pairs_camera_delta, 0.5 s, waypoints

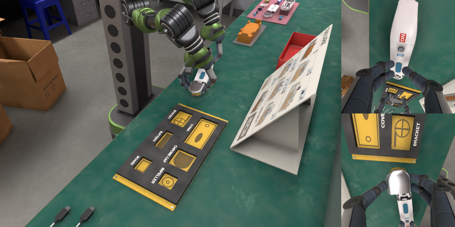R 90 -93 898, 3 70 72, -93 -24 27, 44, tips 0 -30 144, 12 31 146, -12 32 146. L 135 -198 1018, -19 89 41, 95 28 -17, 16, tips 0 17 146, 12 -16 147, -12 -14 146. Base. Camera 603, 0 -75 -66

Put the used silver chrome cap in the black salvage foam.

R: position x=-35 y=+125 z=-130 rotation rx=-3.2 ry=+3.9 rz=+5.2 grip=-15 thumb thumb_x=+0 thumb_y=+41 thumb_z=-20 index index_x=+0 index_y=-36 index_z=-14 middle middle_x=+0 middle_y=-37 middle_z=-14 | L: position x=+21 y=-42 z=+55 rotation rx=-16.1 ry=+0.1 rz=-0.7 grip=-2 thumb thumb_x=+0 thumb_y=-1 thumb_z=+0 index index_x=+0 index_y=+1 index_z=-1 middle middle_x=+0 middle_y=-1 middle_z=+0 | base forward=+0 left=+0 turn_left=+0.0
